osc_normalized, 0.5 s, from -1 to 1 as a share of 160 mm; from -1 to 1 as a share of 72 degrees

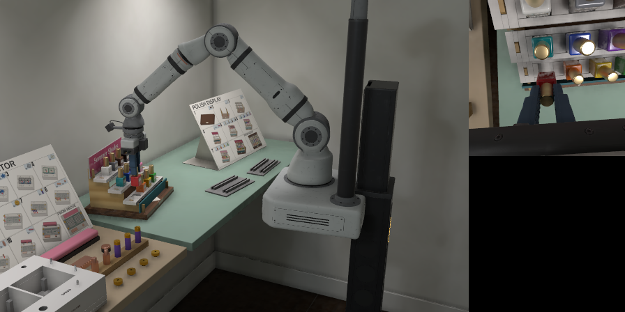R 639 99 156, -1 0 -100, 8 -100 0, 17. Camera -242 1734 807, 29 -90 -31, -95 -31 1

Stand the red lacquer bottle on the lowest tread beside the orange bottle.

[0.003, 0.008, -0.127, 0.000, 0.000, 0.000, 0.80]
